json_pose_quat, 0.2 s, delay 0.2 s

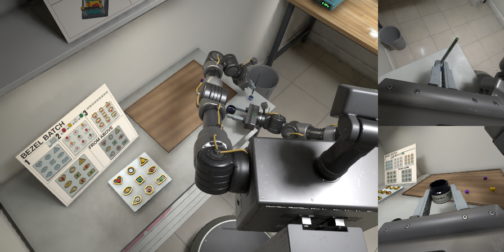R 540 139 88, 26 97 0, 97 -26 0, 42. L 683 33 101, 11 -64 -76, -99 -17 0, 5. Base. Camera -264 350 1267, 52 -2 -86, 4 -100 4
{"right": {"position": [0.540, 0.139, 0.088], "rotation": [0.430, -0.561, -0.430, -0.561], "gripper": 0.042}, "left": {"position": [0.683, 0.033, 0.101], "rotation": [0.220, 0.718, -0.605, 0.264], "gripper": 0.005}, "base": [0.000, 0.000, 0.000]}

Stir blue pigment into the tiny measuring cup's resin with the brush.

{"right": {"position": [0.539, 0.139, 0.088], "gripper": 0.033}, "left": {"position": [0.679, 0.027, 0.101], "gripper": 0.000}}
